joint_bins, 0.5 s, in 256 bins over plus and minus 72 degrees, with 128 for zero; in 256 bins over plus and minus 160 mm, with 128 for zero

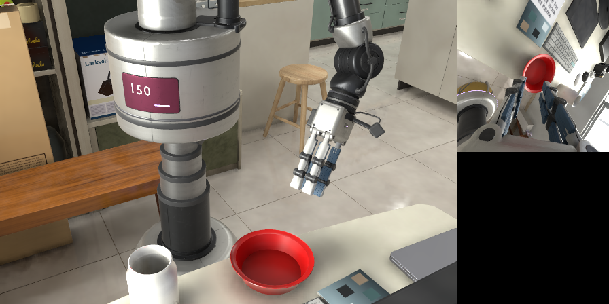R joints -73 63 96 -56 41 57, 297 405 155, 50 -23 -83, 76 -34 55, 36. Torso joints 201. Camera 1058 468 663, -83 -25 -51, -29 96 0

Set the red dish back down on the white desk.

128 127 129 128 128 128 77 128
